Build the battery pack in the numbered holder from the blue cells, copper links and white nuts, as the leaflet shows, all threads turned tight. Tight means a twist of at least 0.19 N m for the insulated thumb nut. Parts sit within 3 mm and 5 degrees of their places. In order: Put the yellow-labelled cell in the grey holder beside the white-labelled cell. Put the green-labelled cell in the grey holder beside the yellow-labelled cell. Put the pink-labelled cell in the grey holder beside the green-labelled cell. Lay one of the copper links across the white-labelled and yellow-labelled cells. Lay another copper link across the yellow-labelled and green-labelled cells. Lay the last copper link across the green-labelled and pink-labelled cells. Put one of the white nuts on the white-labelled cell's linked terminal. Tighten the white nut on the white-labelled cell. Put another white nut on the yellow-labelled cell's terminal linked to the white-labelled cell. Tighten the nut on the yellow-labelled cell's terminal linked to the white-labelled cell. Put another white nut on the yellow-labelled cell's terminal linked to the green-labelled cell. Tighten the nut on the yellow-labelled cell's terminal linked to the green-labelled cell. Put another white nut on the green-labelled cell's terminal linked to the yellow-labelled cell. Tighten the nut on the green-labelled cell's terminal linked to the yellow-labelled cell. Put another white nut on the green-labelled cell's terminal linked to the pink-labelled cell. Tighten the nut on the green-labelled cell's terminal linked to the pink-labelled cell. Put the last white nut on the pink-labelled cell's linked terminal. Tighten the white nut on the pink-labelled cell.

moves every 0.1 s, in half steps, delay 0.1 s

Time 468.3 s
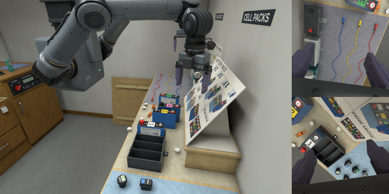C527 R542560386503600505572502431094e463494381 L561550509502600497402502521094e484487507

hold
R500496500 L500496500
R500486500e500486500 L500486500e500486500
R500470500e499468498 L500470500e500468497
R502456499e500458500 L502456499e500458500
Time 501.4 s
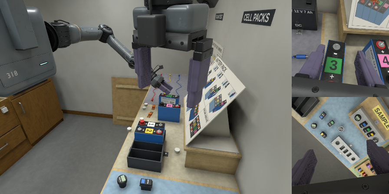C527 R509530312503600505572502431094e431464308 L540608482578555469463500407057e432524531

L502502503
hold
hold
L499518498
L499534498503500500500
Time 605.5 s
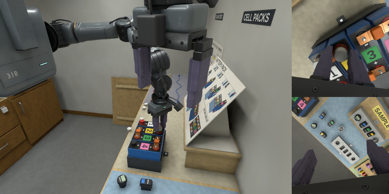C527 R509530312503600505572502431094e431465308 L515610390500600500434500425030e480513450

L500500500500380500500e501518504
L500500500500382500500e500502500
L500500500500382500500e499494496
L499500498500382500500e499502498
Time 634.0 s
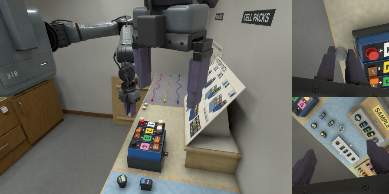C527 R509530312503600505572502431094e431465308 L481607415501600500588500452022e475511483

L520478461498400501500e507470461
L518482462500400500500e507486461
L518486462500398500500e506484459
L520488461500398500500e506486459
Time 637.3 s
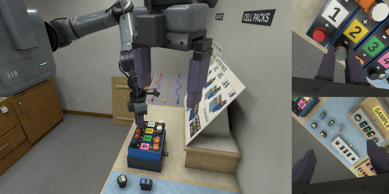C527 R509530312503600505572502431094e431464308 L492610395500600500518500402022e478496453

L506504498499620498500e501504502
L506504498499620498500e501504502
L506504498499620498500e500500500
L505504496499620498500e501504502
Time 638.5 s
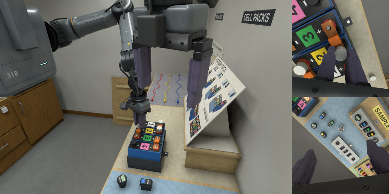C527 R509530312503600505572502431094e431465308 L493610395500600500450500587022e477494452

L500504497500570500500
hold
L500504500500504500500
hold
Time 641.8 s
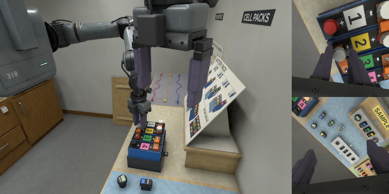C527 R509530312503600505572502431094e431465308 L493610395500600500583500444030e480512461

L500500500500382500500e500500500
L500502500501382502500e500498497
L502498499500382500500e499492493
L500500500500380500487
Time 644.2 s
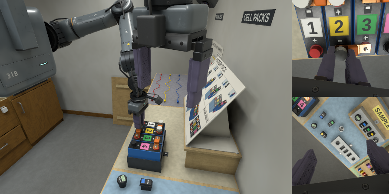C527 R509530312503600505572502431094e431465308 L492610395500600500446500416023e478496453

L503498498499618498500e500500500
L503498498497618500500
L503498498497618500500e500498503
L503498498500620500500e503512507
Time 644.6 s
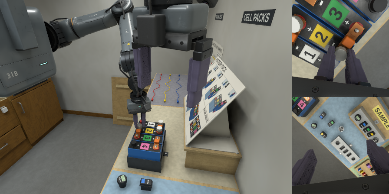C527 R509530312503600505572502431094e431464308 L492610395500600500401500489023e477495453

L503498498500620500500
L503498498498618501510e500500500
L500498497500618500508
L500498497499616498500
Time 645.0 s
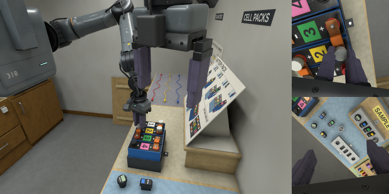C527 R509530312503600505572502431094e431465308 L493610395499600500429500571023e478496453

L502498499500578500500
L500502503501530502500
L500502500500506500500
L500500500
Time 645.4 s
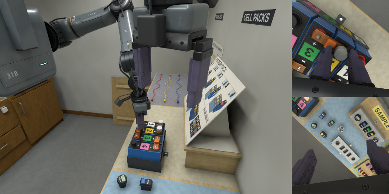C527 R509530312503600505572502431094e431465308 L493610395500600500479500598031e477493450

hold
hold
L500500500500450500500
L500500500500400500500
L500500500500382500500
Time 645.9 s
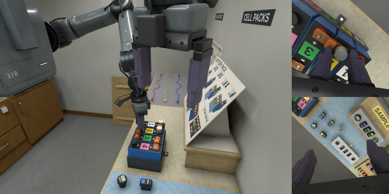C527 R509530312503600505572502431094e431465308 L493610395500600500465500594031e477494452

L500500500500382500500
L500500500500382500500
L500500500500382500500
L500500500500382500500
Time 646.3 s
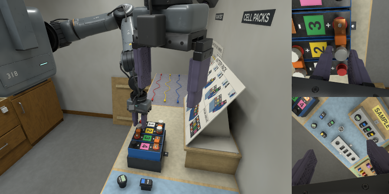C527 R509530312503600505572502431094e431465308 L493610395500600500405500532031e479501456

L500502500500382500500e504526515
L500502500500382500500
L500500500500380500500
L500500500500380500500
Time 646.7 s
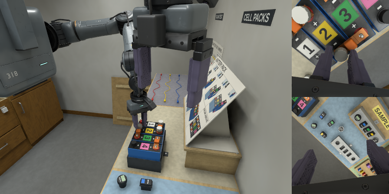C527 R509530312503600505572502431094e431465308 L493610395500600500423500437031e480509460

L500500500500382500500e501522504
L500500500500382500500e500502500
L500500500500382500500e500500500
L500500500500382500500e500502500
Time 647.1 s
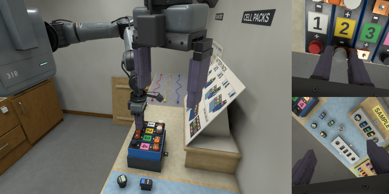C527 R509530312503600505572502431094e431465308 L493610395500600500490500400031e480512461

L500500500500382500500e500500500
L500500500500382500500e499500493
L500500500501382502500e501498494
L500500500500382500500e500498497
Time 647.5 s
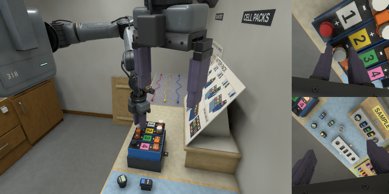C527 R509530312503600505572502431094e431465308 L493610395501600500571500430031e480512461

L500500500500380500500e500498500
L498502501500380500500e500504500
L500500500500382500500e500500500
L500500500500382500500
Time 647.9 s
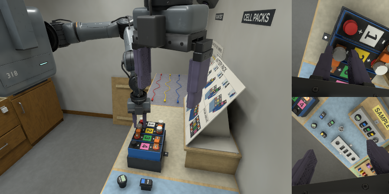C527 R509530312503600505572502431094e431464308 L493610395500600500599500512031e480512461

L500500500500382500486e500500500
L500500500500380500500e500498500
L502498499500398500500
L498502501498480501500
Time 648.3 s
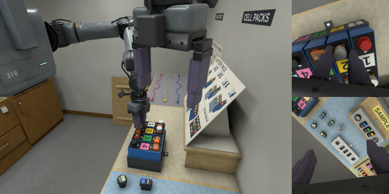C527 R509530312503600505572502431094e431464308 L493610395500600500552500585031e480512461

L500500500500570500500e499478496
L500498500500610500500
L501498502500618500500
L501498502500620500500e497470487
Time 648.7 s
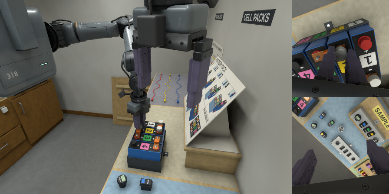C527 R509530312503600505572502431094e431465308 L493610395499600500574500568022e480510460

L501498502502620499493
L501498502502620499500
L503498500500620500504e495466484
L504498502499618498500
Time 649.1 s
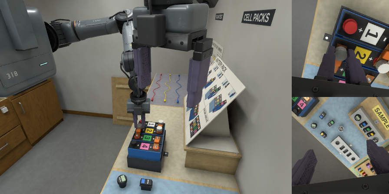C527 R509530312503600505572502431094e431465308 L492611395500600500599501484022e479505458

L504498502500618497500
L504498502500618497500e492466481
L506498501500618497500e494476487
L506498501499618498500
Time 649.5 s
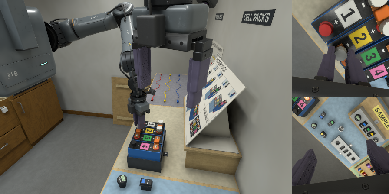C527 R509530312503600505572502431094e431465308 L492611395500600500549500413022e478498454

L504498499499618498500e498492497
L504498499499620498500e499496498
L504498499499620498500e501504504
L504498499499618498500e501504504
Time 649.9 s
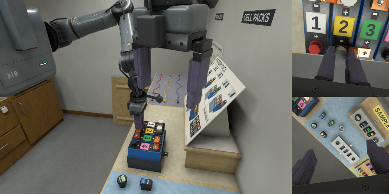C527 R509530312503600505572502431094e431465308 L492611395499600500463500407022e478496453

L506498498499618498500e500498503
L505498496499618498500e501502504
L503498498497618500500
L503498498497620500500e499496498
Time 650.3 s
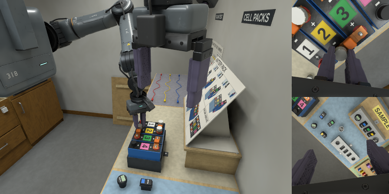C527 R509530312503600505572502431094e431465308 L492611395500600500404500471022e478496453

L503498498500620500500e500500500
L503498498500618500500e501504502
L502498496500618500510
L500498497500618500508
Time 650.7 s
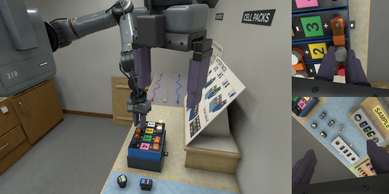C527 R509530312503600505572502431094e431465308 L492611395500600500418500557022e478496453

L500498497498612501500
L502498499500570500500
L500500500500524500500
hold
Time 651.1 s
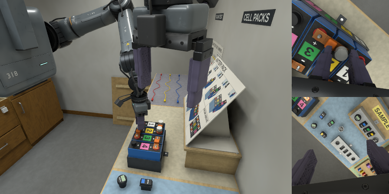C527 R509530312503600505572502431094e431465308 L493610395500600500478500598032e476492449

hold
hold
hold
L500500500500450500500
L500500500500400500500e513540533
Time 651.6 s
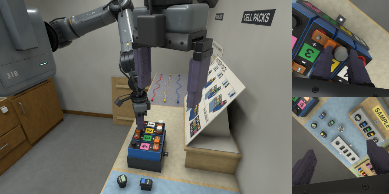C527 R509530312503600505572502431094e431465308 L493611395499600500465500594030e477493450

L501500502500384500500
L501500502500382500500
L502500499500382500500
L500500500500382500500
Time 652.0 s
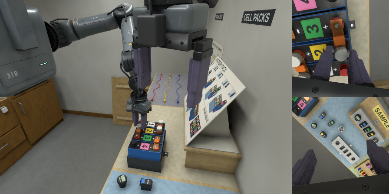C527 R509530312503600505572502431094e431465308 L493611395500600499409500542030e479500456

L500500500500382500500
L500500500500382500500
L500500500500382500500e502518506
L500500500500380500500
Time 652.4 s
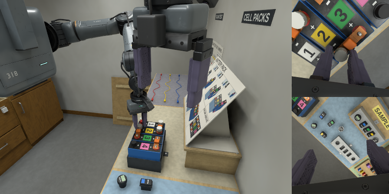C527 R509530312503600505572502431094e431465308 L493610395500600499416500446030e480508460

L499500498501382502500e502518506
L500502500501382502500
L500500500500382500500
L498500501500382500500e501512507
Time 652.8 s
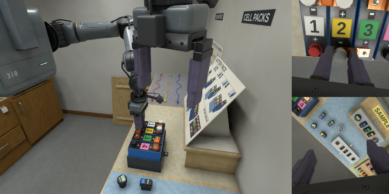C527 R509530312503600505572502431094e431465308 L493611395500600500479500402030e480511461

L500500500500382500500e499490493
L502498499502380499500
L500500500500380500500e499498496
L498502501500382500500e500498500
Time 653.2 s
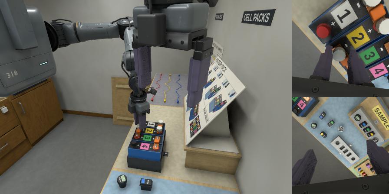C527 R509530312503600505572502431094e431464308 L493610395501600500564500423030e480513461

L500498500500382500500e500494500
L502500499500382500500e501498502
L500502500500382500500e500496497
L500500500500382500500e500502500
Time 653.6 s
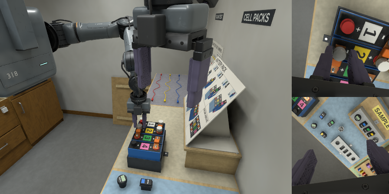C527 R509530312503600505572502431094e431465308 L493610395500600500600500501030e480512461

L498500501498382501500e499502506
L500500500498380501487e500500503
L500500500500380500500
L499500498500398500500e501514504
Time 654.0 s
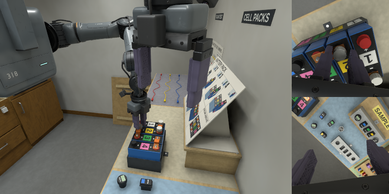C527 R509530312503600505572501431094e431465308 L493610395500600500552500585030e480513461

L498500501500482500500
L502498499500570500500
L502500499500610500500
L501500502500618500500e498470491
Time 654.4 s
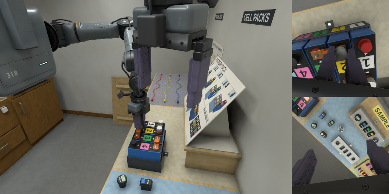C527 R509530312503600505572502431094e431464308 L492611395500600500574500568022e480512461

L501500502500620500493
L503500500500620500500
L503500500502618499500e496468485
L503500500502618499500
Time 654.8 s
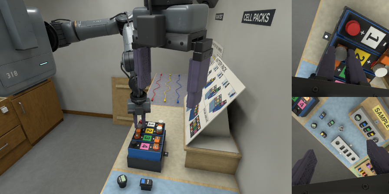C527 R509530312503600505572502431094e431465308 L492611395499600500600501495022e480507459

L503500500500618500500
L503500500499620498500e493466482
L503500500499620498500
L503500500499618498500
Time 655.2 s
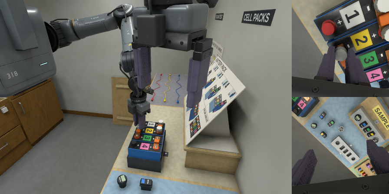C527 R509530312503600505572502431094e431465308 L492611395500600500558500419022e479500455

L504500499499618498500e497486493
L504500499499620498500e498492497
L504500499499618498500e500498500
L504500499499618498500e501502504
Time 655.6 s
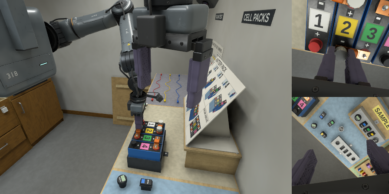C527 R509530312503600505572502431094e431465308 L492611395500600500473500404022e478496453

L504500499499618498500e500498503
L504500499499618498500e500500503
L503500498499620498500e500498500
L503500498497620500500e500500503
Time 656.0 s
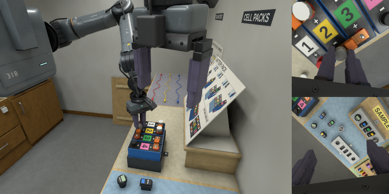C527 R509530312503600505572502431094e431465308 L492611395500600500408500460022e478496453

L503500498498618501500e500500503
L503498498500618500500e500500500
L503498498500620500500e501504502
L502498499500618500510
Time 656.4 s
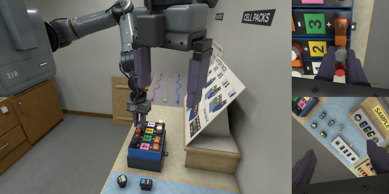C527 R509530312503600505572502431094e431465308 L492611395500600500412500548022e478496453

L502498499498618501508
L502498499498610501500
L502498499500570500500
hold
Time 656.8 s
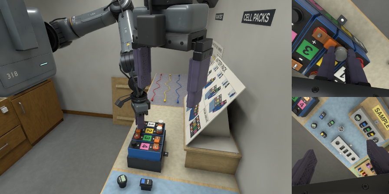C527 R509530312503600505572502431094e431465308 L493611395499600500475500597023e477493451

L500500500
hold
hold
hold
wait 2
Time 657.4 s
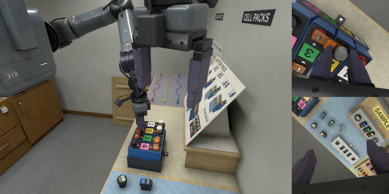C527 R509530312503600505572502431094e431465308 L493611395499600500479500598030e476492450

hold
L498500501
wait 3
L500500500500452500500
L500500500500402500500e515544534
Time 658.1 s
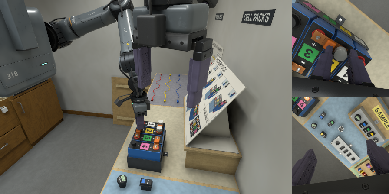C527 R509530312503600505572502431094e431465308 L492611395499600500479500598030e476492450

L500500500500384500500
L500502500500382500500
L502500499500380500500
L502500499500380500500
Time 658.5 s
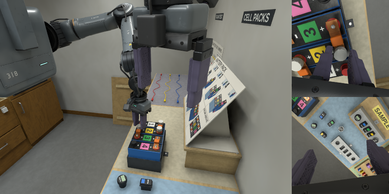C527 R509530312503600505572502431094e431465308 L492611395499600500415500552030e479501456

L500500500500382500500
L500500500502382499500
L500500500502382499500e502516506
L499500498500382500500
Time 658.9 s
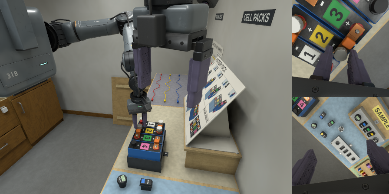C527 R509530312503600505572502431094e431465308 L493611395500600500406500465030e480508460

L500500500500382500500e502520509
L501502502500382500500
L500500500500382500500e501516504
L500500500500382500500e500504500
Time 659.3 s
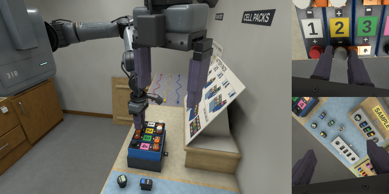C527 R509530312503600505572502431094e431464308 L493611395500600500479500402030e480513462

L500500497500382500500e499494493
L499500498500382500500e499498493
L500498500500382500500e500496500
L500502503500382500500
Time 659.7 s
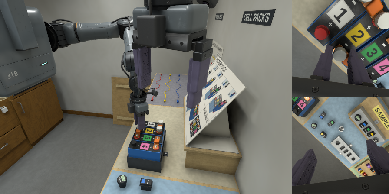C527 R509530312503600505572502431094e431465308 L493611395500600500554500416030e480512461

L498502501500380500500e500498500
L500500500500380500500
L502498499500382500500e499492493
L498502501501382502500
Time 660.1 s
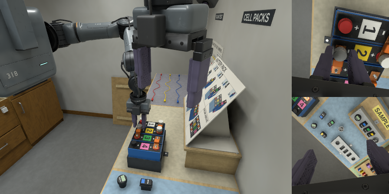C527 R509530312503600505572502431094e431465308 L493611395501600500599499490030e480513461

L502498499500382500500e500498500
L500500500500382500482e501500504
L500498500500382500500
L500502500500398500500e501520507
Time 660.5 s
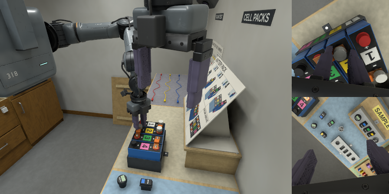C527 R509530312503600505572502431094e431465308 L493611395500600500570500571030e480513461

L500502500500480500500
L500498500500570500500e499480493
L500498500500612500500
L500498500500618500500
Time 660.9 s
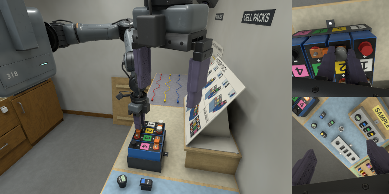C527 R509530312503600505572502431094e431464308 L492611395500600500566500575022e480512461

L500498500500618500500e498472491
L501498502500618500500
L501498502500620500500e496466485
L501498502500618500500
